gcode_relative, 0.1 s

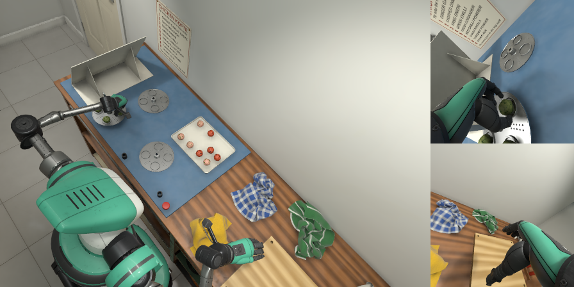R 378 -387 304, 21 -11 -97, 88 -41 24, 96, tips 15 -12 123, 21 106 124, 4 106 125, -13 107 122, -28 104 102. L 434 547 62, -10 23 -97, -91 -42 -1, 28, tips 15 -17 125, 15 -76 126, 6 -43 73, -10 -40 63, -21 -38 57. Base. Camera 67 -382 1354, 42 31 -85, 74 -66 13

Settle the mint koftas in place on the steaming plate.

T2 G91 G1 X0.0 Y0.0 Z0.0 A0.0 B0.0 C0.0 S28.7
